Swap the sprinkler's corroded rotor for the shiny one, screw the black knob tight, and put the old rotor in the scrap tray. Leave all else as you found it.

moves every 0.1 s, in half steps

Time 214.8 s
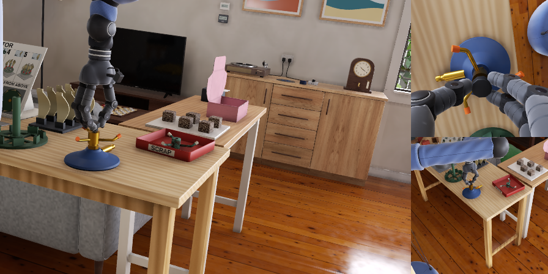C516 R433581539500600500437499423021t500479676i515522678m485521678e520455489

R503496495500594498500
R501496496500594500500
R501496496500594500500e504506497
R501496494500594498500
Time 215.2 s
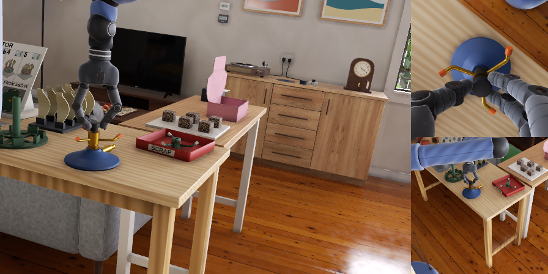C516 R434581538500600500401500484021t500479676i515522678m485522678e521456489

R499496496500592498500
R499496496500594500500
R499496496500592500500
R499496496500592500500
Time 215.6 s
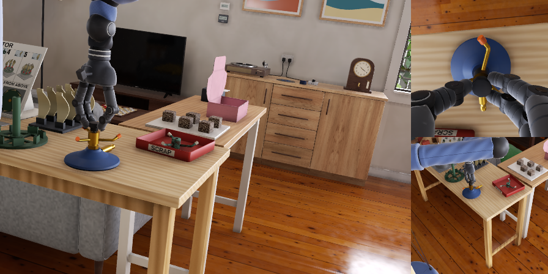C516 R434581538500600499410500545021t500479676i515522678m485521678e521456489

R499496496500594500500
R499496496500592500500
R498496498500592498500e502508502
R498496498500594498500t500506498i500494499m500495499
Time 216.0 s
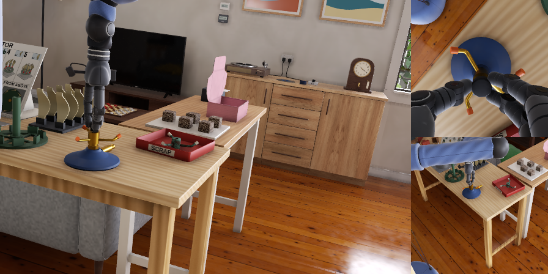C516 R433581538500600499471501596021t500478677i515521678m485521677e520456489

R498496498500592500500t500501500i500499500m500499500
R500496498500586500500t500499500i500502500m500502500
R500496498500554500500t500498500i500503500m500503500
Rt500498499i500504500m500504500
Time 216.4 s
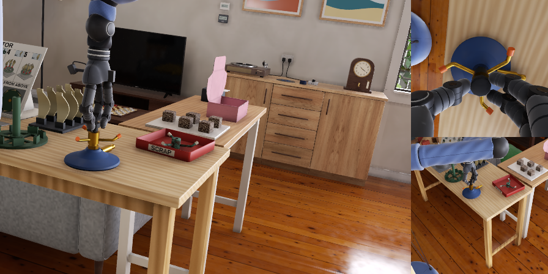C516 R433581538500600499521501598026t500475677i515524678m485523678e520456489

Rt500495499i500506500m500506500
Rt500494499i500504500
Rt500496500
R499498496502494500500
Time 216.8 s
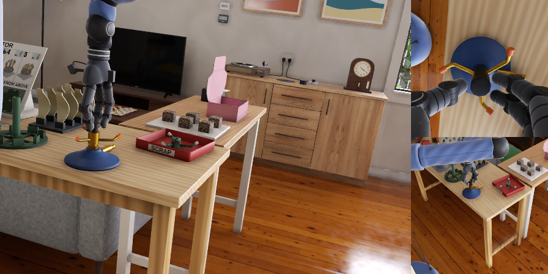C516 R433581538500600499520501598036t500470676i515528678m485528678e520456489

R499498496502460500500
R499496496502424500500
R500496498500412500500
R502498498500410500500
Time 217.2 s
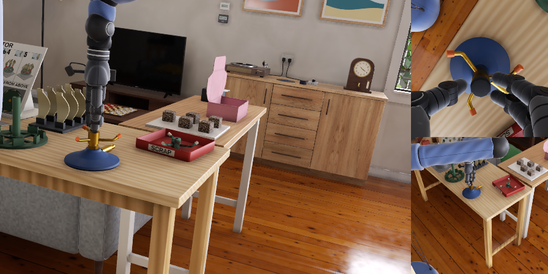C516 R433581538500600500465500594036t500470676i515528678m485529678e520456489

R502498498500408500500e500504500
R502496498500406500500
R502496498500408500500
R500498500502408500500
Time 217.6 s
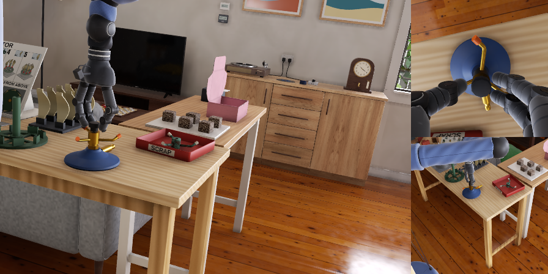C516 R433581538500600500412500547036t500470676i515528678m485529678e521456489

R500498500502408500500
R500496498500408500500
R500496498500408500500e502508500
R500498498500406498500
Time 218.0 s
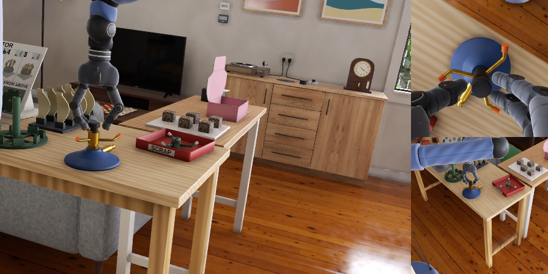C516 R434581538500600500403500478036t500470676i515528678m485529678e521456489

R498496500502406500500
R500498498500408500500
R498496498500410500500
R498496498500408500500
